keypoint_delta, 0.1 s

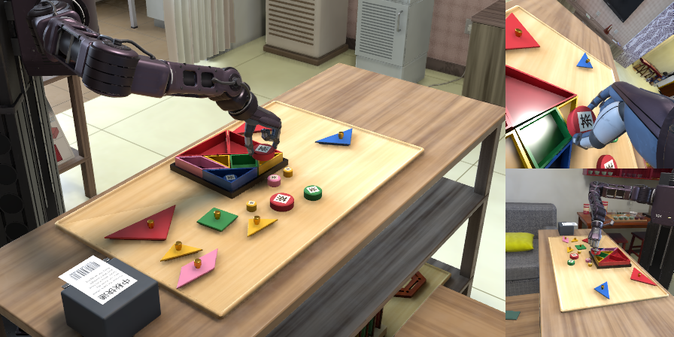R 16 754 1381, 1 100 0, 90 -1 44, 29, tips 13 9 105, 13 65 105, 6 37 56, -8 35 50, -18 34 45. Base. Camera 838, -1 51 86, 100 1 0

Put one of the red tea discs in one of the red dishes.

R442500539514501503480501502t500507499i500493499m500500500r500499501l500500500 B500500500
